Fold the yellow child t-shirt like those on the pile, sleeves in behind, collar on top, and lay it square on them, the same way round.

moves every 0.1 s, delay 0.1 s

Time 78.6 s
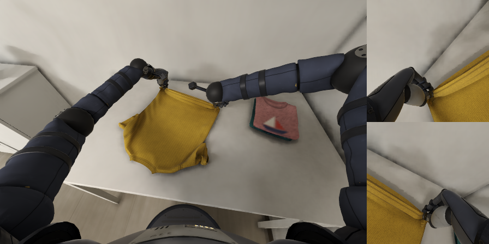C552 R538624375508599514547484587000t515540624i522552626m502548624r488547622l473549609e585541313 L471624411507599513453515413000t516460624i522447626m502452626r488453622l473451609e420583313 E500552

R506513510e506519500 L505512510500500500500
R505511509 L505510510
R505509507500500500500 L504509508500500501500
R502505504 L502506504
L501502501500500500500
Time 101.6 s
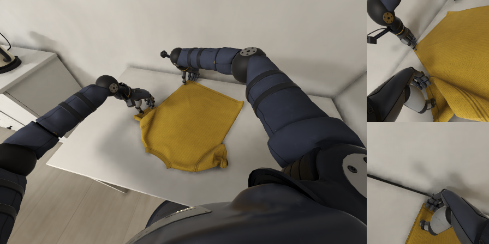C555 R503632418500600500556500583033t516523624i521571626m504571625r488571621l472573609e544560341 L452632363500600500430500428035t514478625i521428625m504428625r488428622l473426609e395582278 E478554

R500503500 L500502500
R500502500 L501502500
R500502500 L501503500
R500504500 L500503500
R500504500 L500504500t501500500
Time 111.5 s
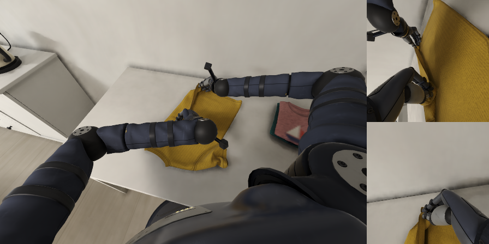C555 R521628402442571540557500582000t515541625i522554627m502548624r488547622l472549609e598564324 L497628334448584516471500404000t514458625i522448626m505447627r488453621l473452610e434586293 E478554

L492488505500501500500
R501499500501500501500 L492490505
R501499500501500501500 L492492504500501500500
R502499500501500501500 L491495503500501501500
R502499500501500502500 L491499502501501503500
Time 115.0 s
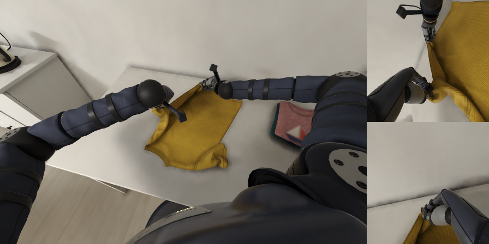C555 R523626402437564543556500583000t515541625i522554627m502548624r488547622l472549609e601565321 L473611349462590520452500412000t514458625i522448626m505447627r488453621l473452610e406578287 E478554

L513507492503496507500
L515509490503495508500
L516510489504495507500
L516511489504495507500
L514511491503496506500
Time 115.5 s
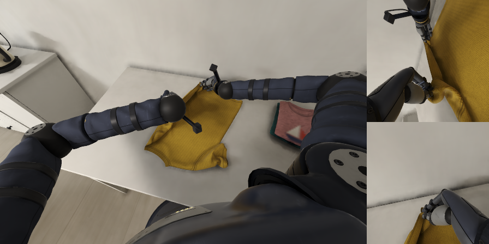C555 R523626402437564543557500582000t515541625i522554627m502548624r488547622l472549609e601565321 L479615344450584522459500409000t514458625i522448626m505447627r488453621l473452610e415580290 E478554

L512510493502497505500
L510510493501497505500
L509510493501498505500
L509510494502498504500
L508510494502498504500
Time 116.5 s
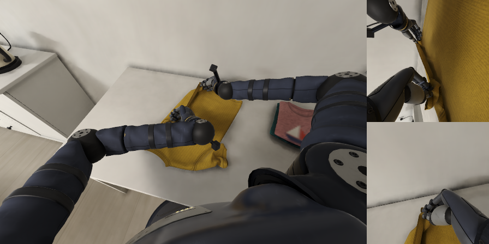C555 R523627402437564543556500583000t515541625i522554627m502548624r488547622l472549609e601565321 L490626337434572522468500405000t514457625i522448626m505447627r488453621l473452610e433588292 E478554

hold
hold
L500500499
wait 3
Rt505539479i497475489m503493496r499502500l499502500 Lt506464479i497521489m500511493r499497501l499497500
Rt502518491i498491495m502504499r499507501l499507501 Lt503486492i498504497m499498497r499491501l498491501
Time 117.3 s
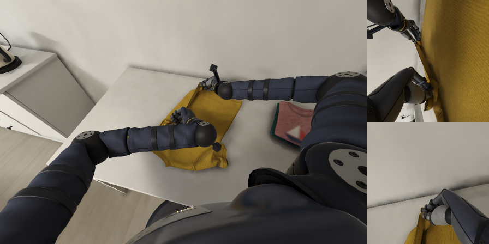C555 R523627402437564543556500583000t515541625i522554627m502548624r488547622l472549609e601565321 L490627337433571522468500405000t514457625i522448626m505447627r488453621l473452610e435590291 E478554

Rt500491499i499510500m500518501r500516501l499519501 Lt501515500i499485499m499485499r499476501l498479501
Rt499481499i499515499m500522501r500519501l500520500 Lt501526501i500479499m500481500r499475500l500478500
Rt499478500i500519499m500517500r501512499l501513499 Lt502529501i500479499m500481500r501483499l501486499
Rt499487500i500510499m500508500r500509499l501507499 Lt500514500i500489500m500491500r501493499l501492499
Rt500496500i500502499m500501500 Lt500503500i500498500l501494499
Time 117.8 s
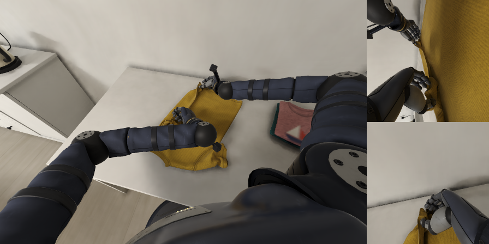C555 R523627402437564543557500583029t515526624i521569626m504570625r487566622l472570610e601565321 L490627337433571522468500405036t515479625i521427625m504428625r487427622l472428610e435590291 E478554

hold
Rt500501500i500499500
Rl500501500
L501500499
R502500499 L502500499e502505498
R503499499 L503500498e504509496
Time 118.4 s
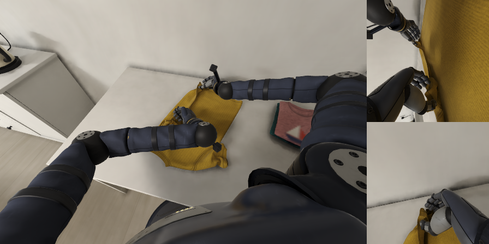C555 R523627402437564543556500583034t515522624i521571625m504571625r487571622l472573609e601565321 L490627337433571522468500405042t515482625i521425625m504425625r487425621l473422609e435590291 E478554

R504499500 L504499497e505509496
R504499500 L505499497e505506497
R505499500 L505499496
R506498499 L505499496
R506498499 L505498496
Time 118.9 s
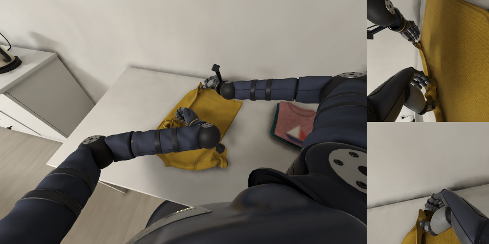C555 R526626402437564543556500583034t515522624i521571625m504571625r487571622l472574609e602565320 L493627335433571522468500405042t515482625i521425625m504425625r487425621l473422609e438593289 E478554

R506497498499500498500 L506497495499501499500
R507494497498500496500 L508495493498502497500
R508491496497500496500 L509492492498503495500
R509490494496500496500 L509490492498503495500
R510489493496500495500 L507489493498503495500e499495503
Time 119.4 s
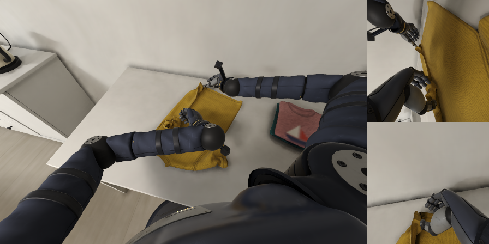C555 R530623400440569541557500582034t515522624i521571625m504571625r487571622l472574609e605563318 L497624332438575523465500406042t515482625i521425625m504425625r487425621l473422609e439594289 E478554

R510488493497500495500 L506487495498503495500e497492504
R510488494496500493500 L502486497497504494500e491491504
R509488494493500490500 L499486499494506491500e482488504
R508489493491500488500 L496485500493507489500e476485504
R508490493491500487500 L494484501492507488500e473484503
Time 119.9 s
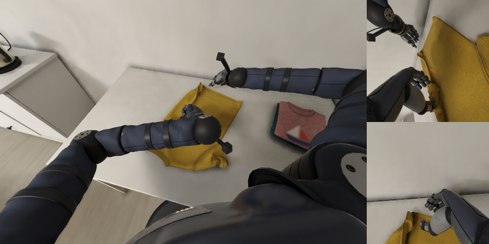C555 R536617396451581534557500582034t515522624i521571625m504571625r487571622l472574609e608558315 L499617330450584522457498410042t515482625i521425625m504425625r487425621l473422609e435590291 E478554

R509490493491500487500 L494484502492507488500e472484502
R509490493492500488500 L493483502492508488500e473487499
R509490493492500488500 L491482502493507489500
R508490493491499488500e494490505 L490482503493507489500
R508490493492499488500e493489506 L489483504493507489500
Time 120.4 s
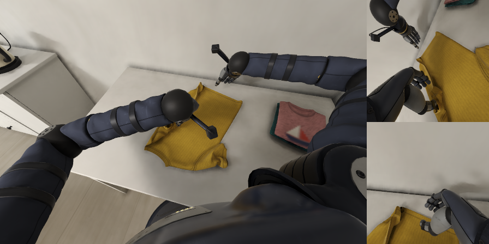C555 R542612392472594519557500582034t515522624i521571625m504571625r487571622l472574609e607554316 L496608331473595514444497417042t515482625i521425625m504425625r487425621l473422609e420582291 E478554

R508491493493500489500 L488483504493507490500
R508493493493501490500 L487482505493506490500
R508493493493500490500 L487482506494506491500
R507493494493500490500 L487484506494506491500
R506493494494500491500 L486484506495505491500
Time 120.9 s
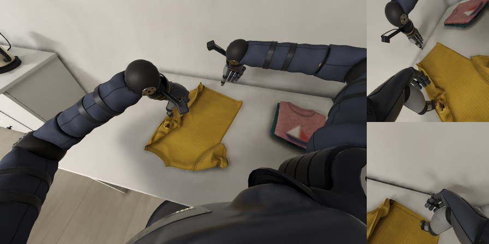C555 R548608387492600506556500583034t515522624i521571625m504571625r487571622l472574609e604549319 L491598333492600504433498426042t515482625i521425625m504425625r487425621l473422609e410582287 E478554

R505495495495500493500 L489488505496504494500
L495494502
hold
hold
hold
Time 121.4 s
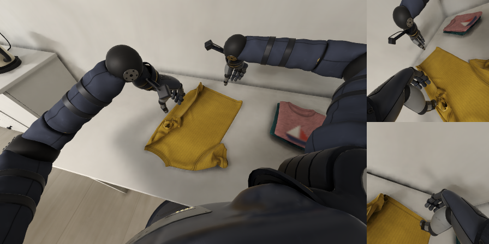C555 R550607386500600500556500583034t515522624i521571625m504571625r487571622l472574609e603548320 L487594334500600500430500429042t515482625i521425625m504425625r487425621l473422609e406582286 E478554

R494500503500495500500 L498501500500503500500t500496500i500501500m500501500r500502500l500502500
R490500506500491500500 L497501500500507500500t501488498i500505499m500503499
R489500508500489500500 L497501500500509500500t500495499i500501500m500501500l500502500
R488500508500488500500 L497502499500510500500t500502500i500501500m500501500
R488500508501488500500 L497502499500511500500
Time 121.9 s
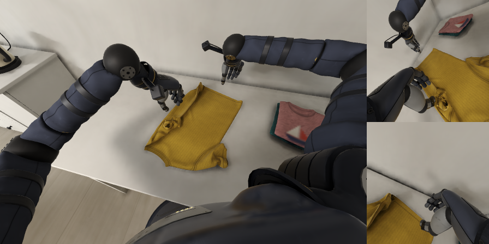C555 R546607388500600500545500590034t515522624i521571625m504571625r487571622l472574609e602548321 L486594334500600500422500437033t516474623i521427625m504426625r487426621l472424609e406582285 E478554

R488500508501488500500 L496502499500511500500
R488500509500487500500 L496502499500511500500
R488501509500486500500 L496503500500511499500
R488501508500486500500 L496503500500511499500
R488501508500486501500 L497504499500512500500
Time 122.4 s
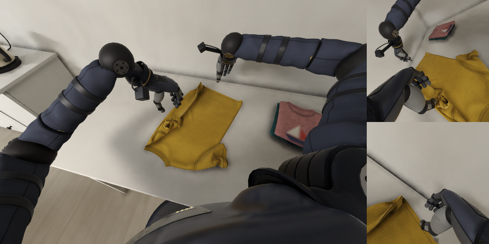C555 R539607393501600500521500598034t515522624i521571625m504571625r487571622l472574609e600548323 L484596334500600500411500455037t515479624i521427625m504427625r487426621l472424609e404583284 E478554

R488501509500486501500e497496502 L497504499500512500500
R488501508501485500500e497496502 L497504499500513500500
R488500508501485500500 L496505499500513500500
R489502508500485500500 L497506499500513500500
R490502508500484500500 L497506500500513500500
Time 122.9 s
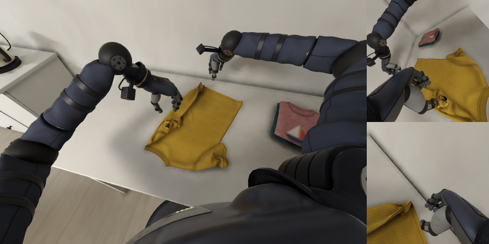C555 R532608398500600500492500600034t515522624i521571625m504571625r487571622l472574609e598547324 L482598334500600500402500478037t515479624i521427625m504427625r487426621l472424609e405584284 E478554

R490502507500484500500 L497506500500513500500
R490502507500484501500 L498506499500513500500
R490502506500484501500 L498507499500514500500
R491503506501484500500 L497507500500514500500
R492503506501484500500 L497507500500513501500
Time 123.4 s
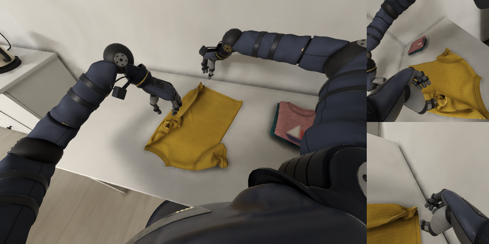C555 R526609402500600500462500592034t515522624i521571625m504571625r487571622l472574609e596549326 L481602333501600500400501504037t515479624i521427625m504427625r487426621l472424609e407584285 E478554

R493503505500484500500 L498508499500513501500
R494503504500484500500 L499508499500514500500
R495503504500484500500 L499508499500514500500
R495503504500484500500 L498508500500513500500
R496504503500484500500e494505504 L498508500500513500500
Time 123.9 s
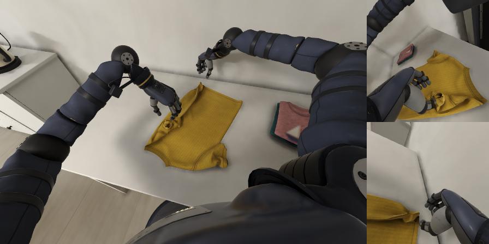C555 R523611405500600500435500576034t515522624i521571625m504571625r487571622l472574609e593551328 L480606333500600500405500530037t515479624i521427625m504427625r487426621l472424609e411584287 E478554

R497504502500484500500e494504504 L499508500500513500500e504491505
R498504501500484500500e494506504 L500508500500513500500e502488506
R498504501500485500500e494508504 L499508500500513500500e505492506
R499504500500488500500e494506504 L500508500500510500500
R500505500500491500500e495505503 L500508499500507500500
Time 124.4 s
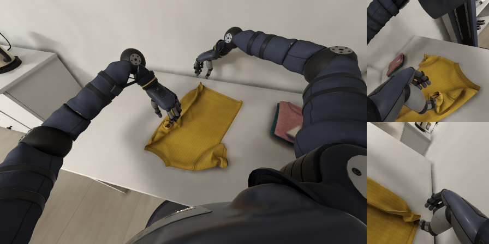C555 R521613406500600500416500554034t515522624i521571625m504571625r487571622l472574609e589555331 L480611333500600500415500553037t515479624i521427625m504427625r487426621l472424609e413581289 E478554

R500507500 L500508499
R500508500 L500509500
R500509499 L500510500
R500510500 L500511500
R500511500 L500511500
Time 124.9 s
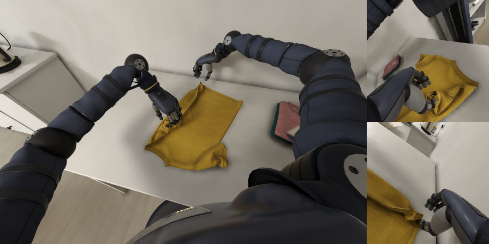C555 R521617405500600500413500549034t515522624i521571625m504571625r487571622l472574609e587557331 L480616333500600500417500556037t515479624i521427625m504427625r487426621l472424609e415582289 E478554

R500512500 L499511500
R500512500 L499510500
R500511500 L500510500
R500510500 L500510499
R500510499 L500509499
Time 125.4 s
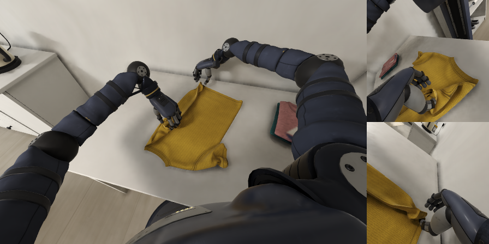C555 R521624406500600500413500549034t515522624i521571625m504571625r487571622l472574609e587560332 L480622333500600500417500556037t515479624i521427625m504427625r487426621l472424609e415585288 E478554

L500505500
hold
R500500500
hold
Rt500503500i500497500m500496500r500495500l500496500 Lt500497500i500503500m500504500r500504500l500505500
Rt500504500i500496500m500495500l500495500 L500500500t500496500i500504500r500505500
R500501499t500504500i500496500m500495500r500495500l500495500 Lt500496500m500505500r500505500l500505500
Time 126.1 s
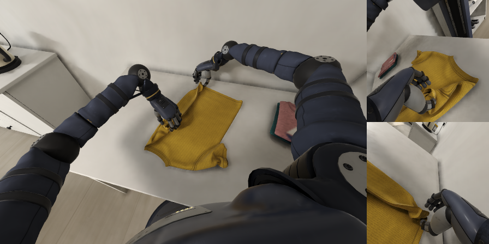C555 R521626406500600500413500549032t515523624i521570625m504570625r487570622l472573609e586561332 L480624333500600500417500556035t515478624i521428625m504428625r487427621l472426609e416586288 E478554

Rt500503500i500496500m500495500r500494500l500495500 L501501501500501501500t500497500i500504500m500504500r500505500l500505500
R500501500500499500500t500503500i500496500m500495500r500495500l501494500 Lt500497500i500504500m500504500r500505500l500505500
R500501500t500503500i500496500m500495500r500494500l501494500 Lt500497500i500504500m500504500r500505500l500505500
Rt500503500i500496500m500495500r500494500l500494500 Lt499496500i500504500m500504500r500505500l500505500
Rt500504500i500495500m500495500r500494500l500495500 Lt499496500i500504500m500505500r500505500l500505500
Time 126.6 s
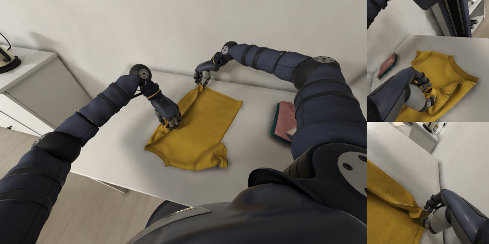C555 R521627405500600500413500549019t515529624i521564625m504561625r487561622l473563609e586561332 L480624333499600500418500557023t516473624i521435625m504435625r487436621l472434609e416586288 E478554

Rt500504500i500495500m500495500r500494500l500494500 Lt500496500i500504500m500505500r500505500l500505500
Rt500504500i500495500m500495500r500494500l500494500 Lt500496500i500504500m500505500r500505500l500505500
Rt500504500i500495500m500495500r500494500l500494500 Lt500496500i500504500m500505500r500505500l500505500
Rt500504500i500495500m500494500r500494500l500494500 Lt500496500i500504500m500505500r500505500l500505500
Rt500504500i500495500m500494500l500495500 Lt500496500i500504500m500505500r500505500l500505500
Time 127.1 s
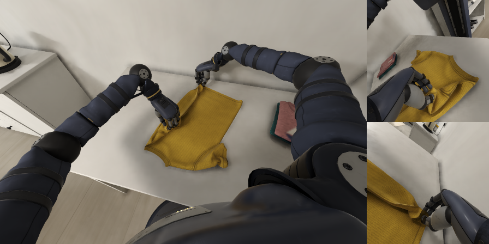C555 R521627405500600500413500549006t515534624i521556625m504553626r487551622l472554610e586561332 L480624333499600500418500557010t515467624i521441625m504443625r487444622l472442609e416586288 E478554

Rt500504500i500494499m500495499 Lt500496500i500504500m500505500r500505500l501505500
Rt500505500i500494499 Lt500496500i500505500m500505500r500505500l501505500
Rt500506500i500494499 Lt500495500i500505500m500505500r500504500
Rt500507500 Lt500495500i500505500m500505500
Rt501511497i499494498m500496499 Lt500494500i500506499l500501500
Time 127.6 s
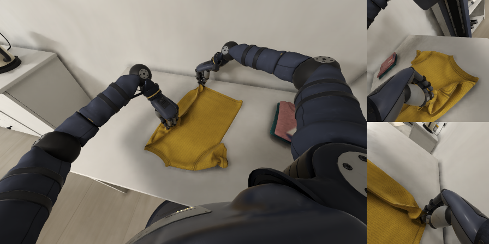C555 R521627405500600500413500549000t515537625i521551626m504549626r487547622l472549610e586561332 L480624333499600500418500557000t515462625i521447626m504450626r487452622l473450609e416586288 E478554

Rt503527488i498486494m501492496 Lt500492499
Rt505540478i497477489m502487493 Lt500494499i499503499
Rt507544474i498475487m502487492 Lt502479491i498511495m501507496
Lt504465482i497519491m501511493
Rt506542475 Lt506456474i497524488m501514492
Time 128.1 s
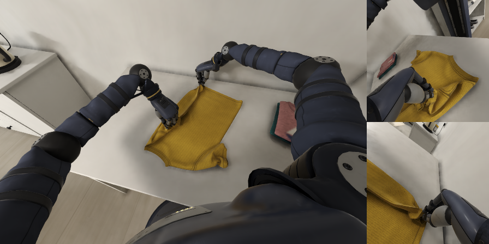C555 R521627405500600500413500549000t515540625i521550626m503547625r487547622l472549610e586561332 L480624333499600500418500557000t515460626i521450625m504451627r487453622l473451609e416586288 E478554

Lm500513492
Lt506464478
Lt507465478
hold
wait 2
R500499500 L500498500
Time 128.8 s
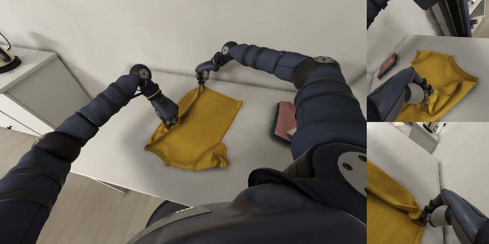C555 R521627405500600500413500549000t515540625i521550626m504547625r487547622l472549610e586561332 L480624333499600500418500557000t513452623i522454624m504454625r487453622l473451609e416586288 E478554

R499497501501501500500 L499492500500499500500
R499495502 L498486500500498500500
R500494503500501500500 L496483500500498500500
R500493503500502500500 L496481501500498499500
R499493503 L495481502500498499500
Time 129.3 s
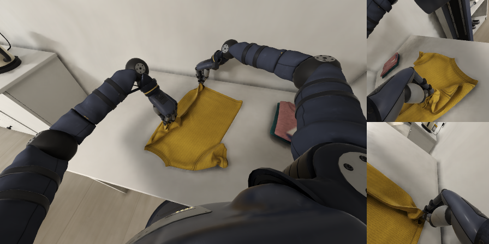C555 R521624407500600500414500550000t515540625i521550626m504547625r487547622l472549610e586561332 L479618334500600500416500555000t513452623i522454624m504454625r487453622l473451609e415584289 E478554

R499493504500501500500 L493481503500497500500t502504501i499496501m500496500r500496500l500496500
R499493505500502500500 L491481504500497500500e493486502
R499494505500502500500 L490482504500497500500e490482502
R498495505500502500500 L489485505500497501500t504477489i498515493m501505497e489481501
R497497505 L488487507500496501500t504477488m500505497
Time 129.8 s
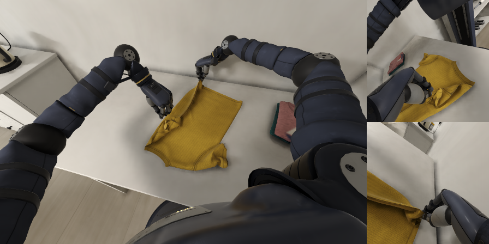C555 R521621409500600500415500553000t515540625i521550626m504547625r487547622l472549610e585559333 L474608336500600500413500550000t514454623i521448626m504451624r487449622l473447609e411578289 E478554

R496497506500502500500 L485488509501496502500t503486493i500511495m500503498
R495497506 L482489512501496503500t502496498i502506498m500501500
R493498507 L479490515502495503500t502503500i501502500m500499501
R491498507500501500500e488497506 L477491517502495503500t501503500i500501500
R491499507500502500500 L476494517501496503500t500502500
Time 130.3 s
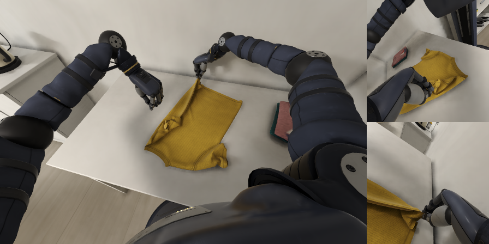C555 R518620413500600500417500555000t515540625i521550626m504547625r487547622l472549610e581559335 L464602342495600502410495542000t514454622i523448626m503450625r487449622l473447609e408571290 E478554

R491499507 L477496517501496503500
R492500507 L478500516502495503500
R491501507 L479504515501495502500i500499501
R491503507 L479508516501496502500t500500499m500499501
R491504506 L480511516501496502500
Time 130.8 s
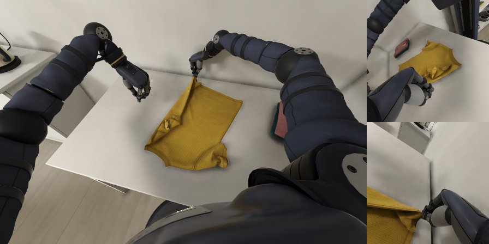C555 R513619417500600500417500556000t515540625i521550626m504547625r487547622l472549610e574559337 L452601352491600503406490534000t513455622i523449626m503450625r487449622l473447609e407566291 E478554

R492504506 L481513514501496503500e503496502
R493504506 L483513513501496503500e504496502
R493504505 L485513512501497502500e506498503
R494505504 L487514510501498501500
R494504504 L489514510501498502500
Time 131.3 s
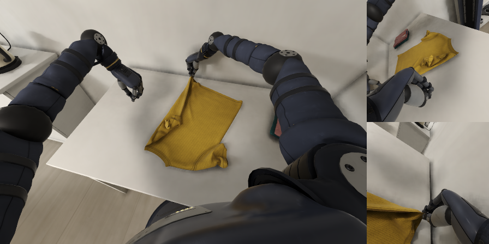C555 R509622420500600500417500556000t515540625i521550626m504547625r487547622l472549610e567561339 L442609359487599504405486528000t513456621i523449626m503449626r487449622l473447609e410565292 E478554

R494503504 L490514509
R495503503 L491514507501499501500m500500499
R496503502 L492514506501499501500
R496503502 L494513505500499501500i500501500
R498503502 L496510504500499501500m500501500
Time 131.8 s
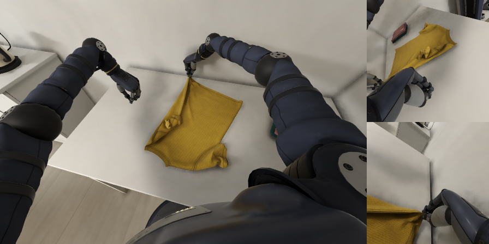C555 R506624422500600500417500556000t515540625i521550626m504547625r487547622l472549610e562563340 L437617363484599504405484525000t513456621i523449626m503449625r487449622l473447609e415566294 E478554

L497505502t501499501
R499500500
hold
hold
Lm501501499
hold
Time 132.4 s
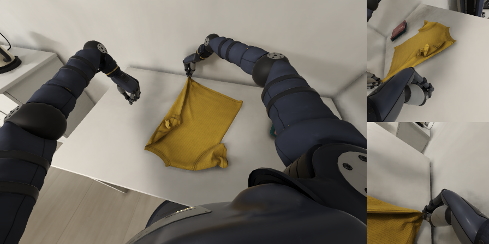C555 R505625422500600500417500556000t515540625i521550626m504547625r487547622l472549610e560564340 L436619364484599504404483524000t513455622i523449626m503449626r487449622l473447609e417566294 E478554

hold
L507497496500498499500
L515494491500496498500t500504500i500497500m500497500r500496500l499496500
L518493487500494497500t500515501i501488501m499488500r500492500l499489501
L519493486500494496500t500522501i500481500m499484500r500482500l500482500
L520493486500493496500i500483500m500486500
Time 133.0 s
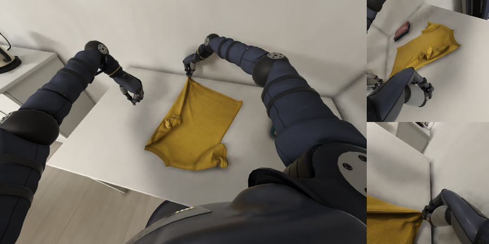C555 R505625422500600500417500556000t515540625i521550626m504547625r487547622l472549610e560564340 L441617361486599503403485519000t513460623i523445627m503444625r487445622l472442610e410570291 E478554

L521493486499493496500t501510500i499490499m501491500r500490500e485507490
L522494485499493495500t501503500i499497499m501496500l500497500e486506491
L523495485499492495500i499499499
L522496484500492495500t500500501i499500500
L522497485500492495500
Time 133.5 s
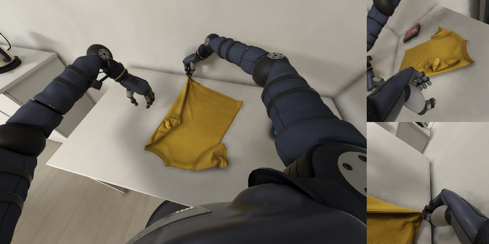C555 R505625422500600500417500556000t515540625i521550626m504547625r487547622l472549610e560564340 L452614354492600501401492507033t514478623i522429626m504430625r487429622l472428609e402574286 E478554

L523499485499491496500t501499501i499501500
L524500484499491497500
L525502484500492498500
L526504483500492499500
L525506483500492499500
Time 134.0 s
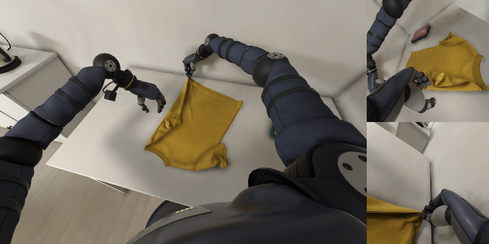C555 R505625422500600500417500556000t515540625i521550626m504547625r487547622l472549610e560564340 L467613344499600500401499489032t515477625i521430626m504430625r487429622l472428610e399580282 E478554

L524507484500493500500
L521508486500493500500
L517508489500492499500
L511508493500493499500
L505509496500495500500
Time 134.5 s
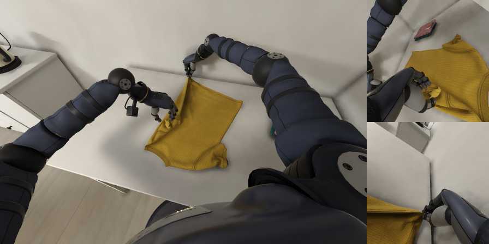C555 R505625422500600500417500556000t515540625i521550626m504547625r487547622l472549610e560564340 L479617336500600500403500474032t515477625i521430626m504430625r487429622l472428610e399585280 E478554

L501510498
L500510500
L500510500
L500511500e499502498
L500511500
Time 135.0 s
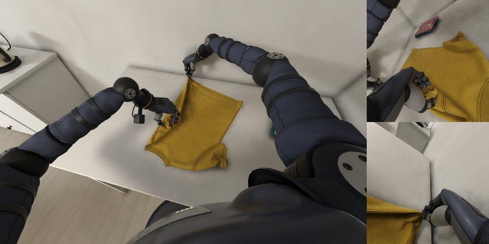C555 R505625422500600500417500556000t515540625i521550626m504547625r487547622l472549610e560564340 L481623335500600500405500470032t515477625i521430626m504430625r487429622l472428610e399588278 E478554

L500510500
L500510500
L500509500
hold
L500501500
